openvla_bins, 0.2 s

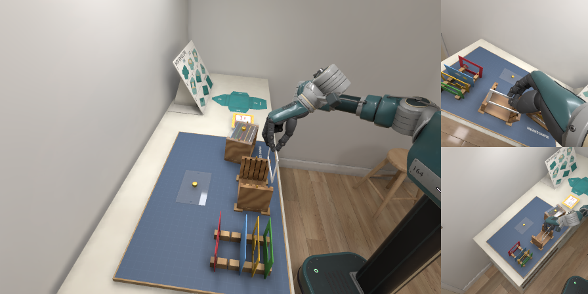R 160 -2 698, -13 90 41, -99 -15 3, 0, tips 15 41 124, 24 52 125, 6 54 125, -10 43 56, -22 42 51. Base. Camera 642, 6 -79 -61

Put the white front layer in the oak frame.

127 131 131 128 133 133 1 128 128 128 128 128 128 128 128 128 128 128 128 128 128 128 128 128 128
